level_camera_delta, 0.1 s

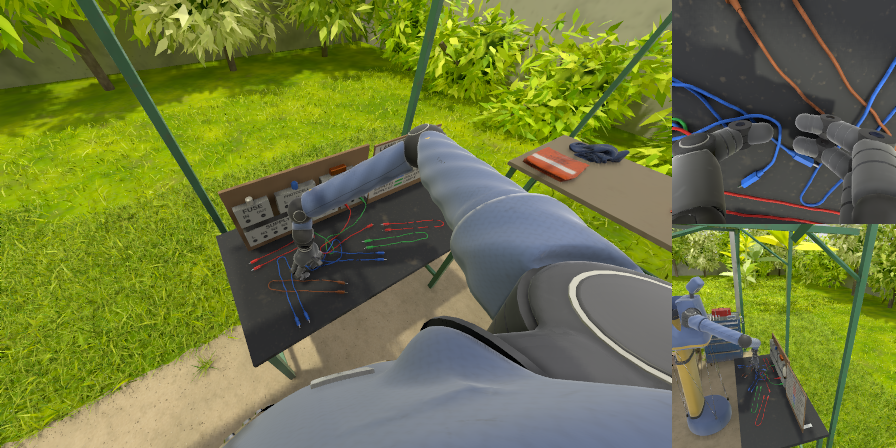R -122 896 502, -1 100 0, -72 -1 -69, 24, tips 0 -24 159, 15 23 160, -15 22 160. Base. Head -23 49. Camera 908, 0 76 65, 100 0 0

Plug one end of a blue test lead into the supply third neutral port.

R499493502500500500501t500500500i500501500m500501500
